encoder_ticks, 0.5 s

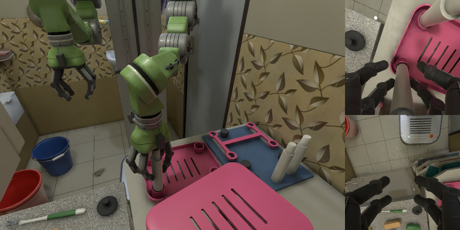R joints 1 -61 90 89 106 163 15, 335 -204 232, 0 0 -100, 0 100 0, 39, tips 18 -28 147, 18 27 146, -18 27 146, -18 -27 146. L joints -21 23 26 50 138 123 99, 568 7 104, 0 0 -100, -51 86 0, 46, tips 18 31 147, 18 -31 146, -18 -19 150, -18 19 151. Torso joints 837. Base. Camera 901 2 487, -82 15 -55, 18 98 -1
2064,1355,3068,3066,3257,3908,2217,39,18,-28,147,18,27,146,-18,27,146,-18,-27,146,1806,2307,2342,2622,3613,3444,3177,46,18,31,147,18,-31,146,-18,-19,150,-18,19,151,837,0,0,2048

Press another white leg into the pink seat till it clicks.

2064,1355,3068,3066,3257,3908,2217,40,18,-28,147,18,28,146,-18,28,146,-18,-28,146,1805,2321,2304,2610,3643,3391,3203,46,18,31,147,18,-32,147,-18,-3,146,-18,3,146,837,0,0,2048
